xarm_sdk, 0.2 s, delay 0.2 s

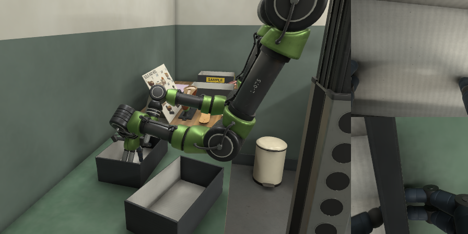R 551 -151 12, 10 -12 -99, -8 -99 11, 0, tips 0 -16 124, 12 2 129, -12 2 128. L 554 53 16, 5 1 -100, -6 -100 -1, 126, tips 0 75 146, 12 -74 146, -12 -74 147. Base. Camera 186 905 552, 22 -91 -34, -97 -23 0
right.set_servo_cartesian([550.9, -151.0, 12.2, 173.6, -6.4, -3.8])
right.set_gripper_position(2)
right.move_thumb(0.0, -15.7, 124.1)
right.move_index(11.5, 1.7, 128.5)
right.move_middle(-11.5, 1.8, 128.4)
left.set_servo_cartesian([553.8, 52.5, 15.6, -179.3, -2.7, -3.7])
left.set_gripper_position(850)
left.move_thumb(0.0, 74.6, 145.6)
left.move_index(11.5, -73.8, 146.4)
left.move_middle(-11.5, -74.4, 147.1)
base.move(0.0, 0.0, 0.0)

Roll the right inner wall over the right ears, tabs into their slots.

right.set_servo_cartesian([548.9, -149.6, -8.3, 173.3, -5.9, -3.7])
right.set_gripper_position(0)
right.move_thumb(0.0, -10.9, 123.3)
right.move_index(11.5, -6.4, 124.8)
right.move_middle(-11.5, -6.8, 124.4)
left.set_servo_cartesian([552.3, 53.9, 7.7, -177.8, -2.2, -3.6])
left.set_gripper_position(788)
left.move_thumb(0.0, 70.0, 147.5)
left.move_index(11.5, -73.8, 146.3)
left.move_middle(-11.5, -71.6, 148.3)
base.move(0.0, 0.1, 0.0)
